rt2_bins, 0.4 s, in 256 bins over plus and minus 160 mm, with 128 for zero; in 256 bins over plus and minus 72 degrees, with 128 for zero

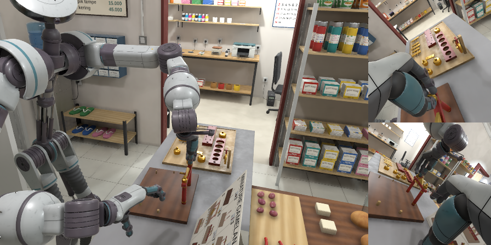R 620 -355 994, 22 43 -87, 37 79 49, 119, tips 21 -14 152, 30 130 154, 6 130 154. L 687 -23 1018, 0 0 -100, 17 -99 0, 6, tips 22 -45 152, 34 -69 154, 9 -74 155. Base. Camera 909 -969 1620, -24 88 -41, 96 28 4

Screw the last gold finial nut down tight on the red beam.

0 128 128 128 128 128 128 0 128 128 128 128 128 128 128 128 128 127 128 121 128 128 96 255 128 120 125 128 131 127 127 132 127 128 128 128
